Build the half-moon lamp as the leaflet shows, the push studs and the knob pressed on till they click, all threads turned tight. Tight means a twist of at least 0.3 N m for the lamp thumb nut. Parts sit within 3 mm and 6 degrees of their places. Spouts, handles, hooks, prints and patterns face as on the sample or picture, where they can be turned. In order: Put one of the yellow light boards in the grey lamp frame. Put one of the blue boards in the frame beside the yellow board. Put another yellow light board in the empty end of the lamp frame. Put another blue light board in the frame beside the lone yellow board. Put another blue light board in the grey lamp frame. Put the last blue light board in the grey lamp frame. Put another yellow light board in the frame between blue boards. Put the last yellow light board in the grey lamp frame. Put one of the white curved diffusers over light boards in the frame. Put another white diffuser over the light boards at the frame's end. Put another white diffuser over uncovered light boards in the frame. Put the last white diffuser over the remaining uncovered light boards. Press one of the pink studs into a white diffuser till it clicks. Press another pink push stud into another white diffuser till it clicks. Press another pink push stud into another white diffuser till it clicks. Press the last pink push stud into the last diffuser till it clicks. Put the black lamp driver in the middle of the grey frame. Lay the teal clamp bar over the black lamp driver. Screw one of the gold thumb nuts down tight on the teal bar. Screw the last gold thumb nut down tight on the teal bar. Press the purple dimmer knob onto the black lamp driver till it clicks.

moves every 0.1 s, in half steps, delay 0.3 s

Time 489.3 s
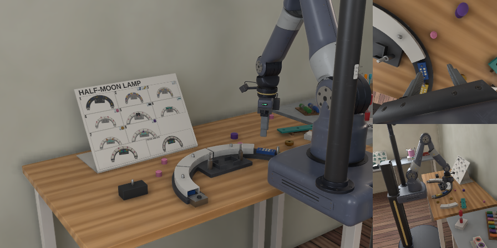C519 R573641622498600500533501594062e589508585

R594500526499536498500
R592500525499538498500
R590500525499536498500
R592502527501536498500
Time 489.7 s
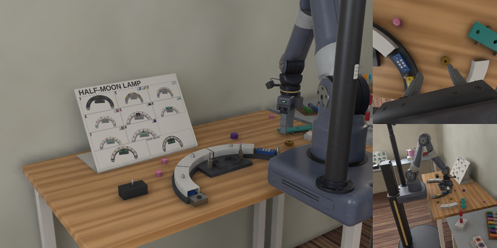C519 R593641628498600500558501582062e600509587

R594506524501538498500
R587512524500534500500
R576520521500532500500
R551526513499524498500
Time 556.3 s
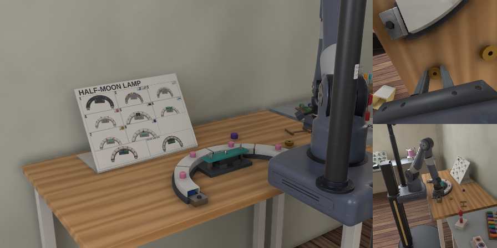C519 R613658610499600500445500584029e612515598

R498460499500496500500
R491432496500478500500
R476410494500460500500
R445412488500448500500
R414428482500442500500
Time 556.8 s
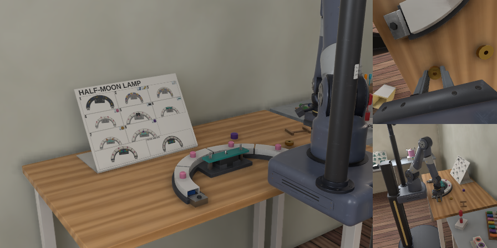C519 R612652610499600500443500582029e610509588

R393454480500438500500
R382478476498438501500
R375492476499438502500
R377500476499440502500
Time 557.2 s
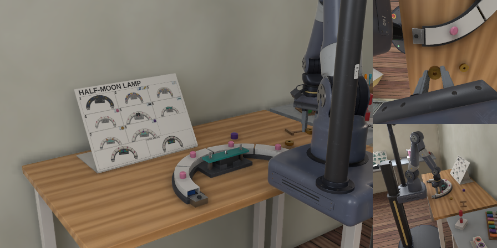C519 R598634607500600500415500553029e601500568

R377504476499440502500
R375506476499440502500
R384514478501444502500
R397522480501448502500
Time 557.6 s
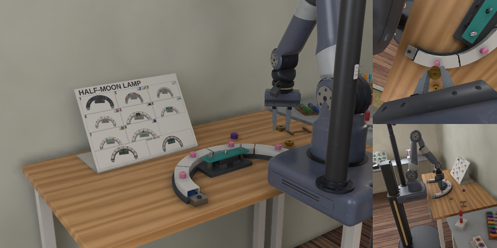C519 R571632601501600499400501508029e590501565

R432526486499462502500
R463528494499478502500
R485520498501490502500
R498506499500496500500
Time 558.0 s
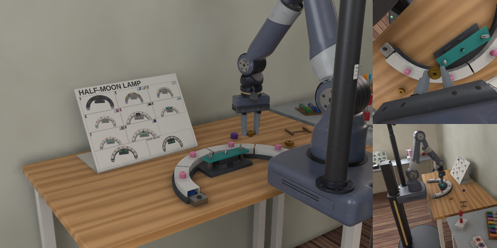C519 R548635596501600500405501468029e577504568

R502500499
hold
hold
hold
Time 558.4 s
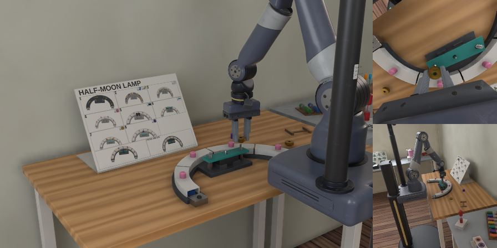C519 R544639595500600500408500461029e574506569

hold
R504500501
hold
R502498499
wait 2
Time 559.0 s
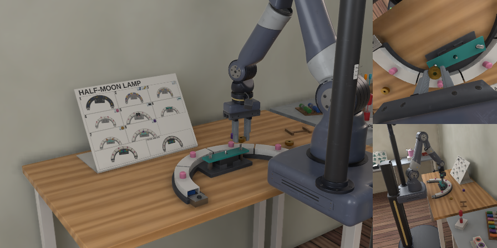C519 R545639596500600500408500461029e574506570

R502500499
R501504496498500501500
R500506494
R499508498
R500508500
R502508499
R502508499
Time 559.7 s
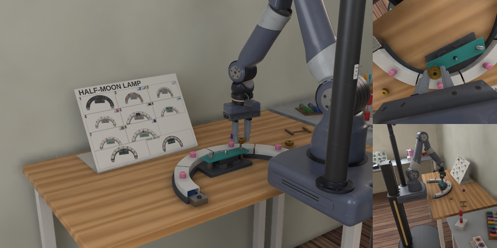C519 R544640595500600499408500461029e573507570

R502508499
R502508499
R502508499
hold
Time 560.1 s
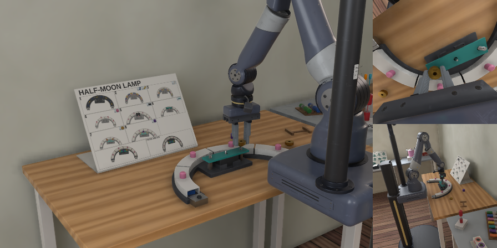C519 R544642595500600499408500461029e572508572

R502502499
R502500499
hold
hold
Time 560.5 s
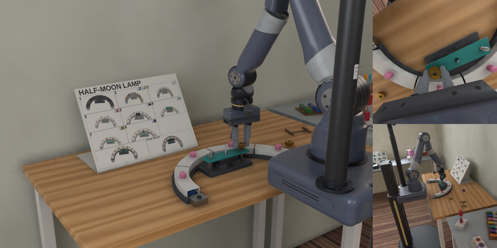C519 R544644595500600499408500461029e571508572

R502498499500546500500
R502498499500590500500
R502498499500604500500
R502498499500606500500
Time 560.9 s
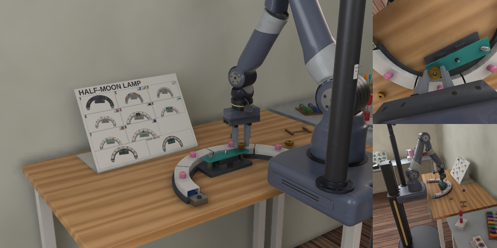C519 R544644595500600499406500465029e571508572

R502498499499606498500
R502498499499606498500
R502498499499606498500
R502498499499608498500
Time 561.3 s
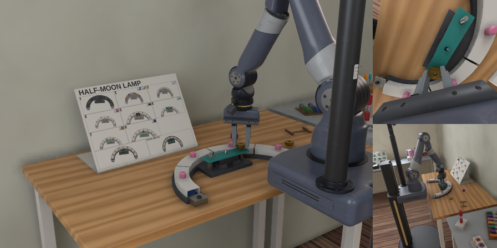C519 R544644595499600499409500542029e571508572

R502498499499604498500
R502498499499606498500
R502498499499606498500
R502498499499606498500
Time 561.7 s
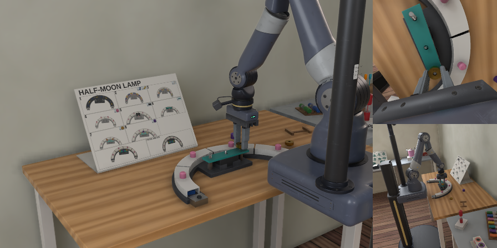C519 R544644595499600500468500595029e571508572

R502498499498606499500
R502498499498606499500
R502498499499604498500
R502498499500606500500
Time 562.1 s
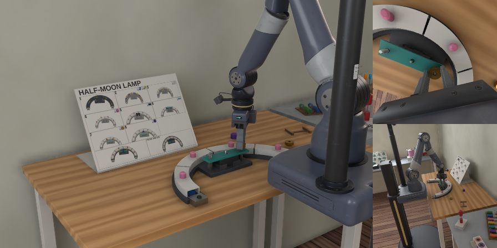C519 R544644595499600500547500588029e571508572

R502498499500608500500
R502498499499608498500
R502498499500606500500
R502498499500606500500
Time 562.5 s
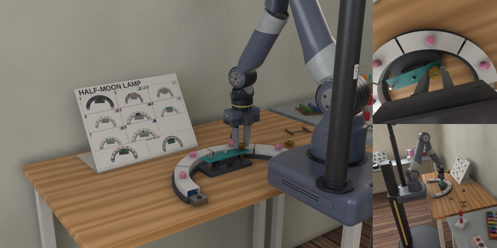C519 R544644595500600500596500528029e571508572

R502498499499606498500
R502498499499608498500
R502498499498606499500
R502498499498604499500
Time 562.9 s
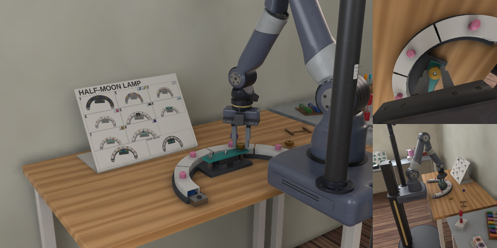C519 R544644595500600500587500450029e571508572

R502498499499606498500
R502498499499606498500
R502498499498606499500
R502500499498600501510
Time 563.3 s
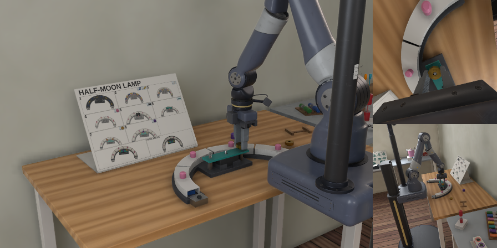C519 R544644595500600500524500403029e571509572

R502500499500562500509
hold
hold
hold
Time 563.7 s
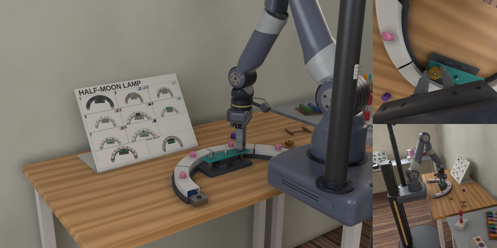C519 R544644595500600499452499412038e571509573

hold
R502498499498458501500
R502498499500414500500
R502498501500400500500
R502500499500398500500
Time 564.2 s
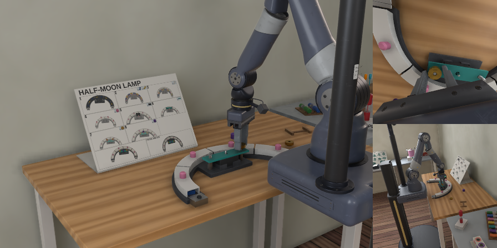C519 R544644595500600499453499412038e571509573

R500500500500398500500
R502500499500396500500
R502498499500398500500
R502498499500398500500
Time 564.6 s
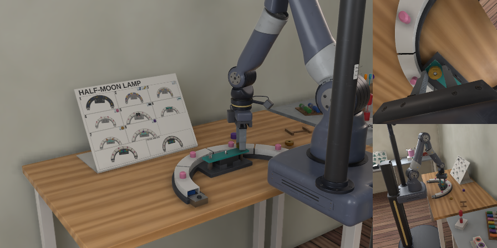C519 R544644595501600499527499404038e570509572

R500500500500398500500
R500500500500398500500
R502498499498398501500
R502498501498398501500
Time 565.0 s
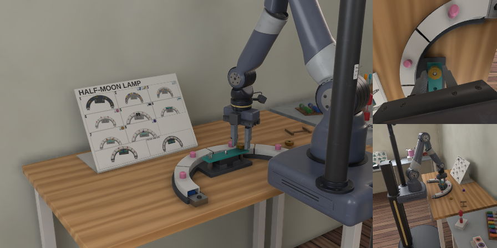C519 R544644595501600500587499450038e570509572

R502500501501396502500
R502500499501398502500
R502498499500398500500
R500498500500398500500
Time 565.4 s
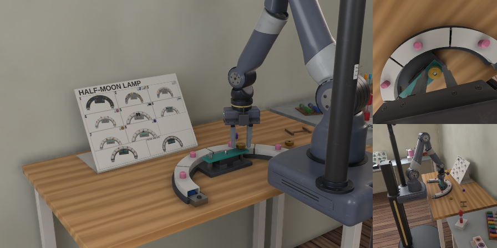C519 R544644595500600500597500525038e571508572

R500500500500398500500
R502500499500398500500
R502500499500398500500
R502498499500398500500
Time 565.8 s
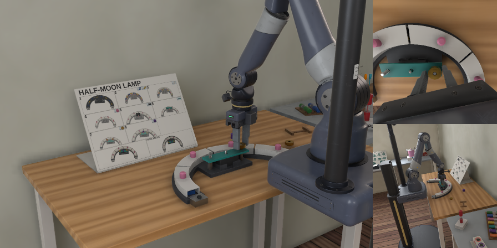C519 R544644595499600500551500586038e571508572

R500498500501398502500
R500500500501398502500
R502500499500398500500
R502498499500398500500
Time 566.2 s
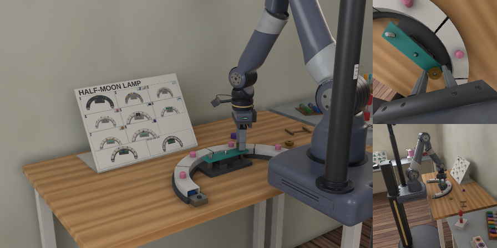C519 R544644595499600500476500597038e571508572

R502498499500398500500
R502500501500396500500
R502500499501396502500
R502500499501396502500
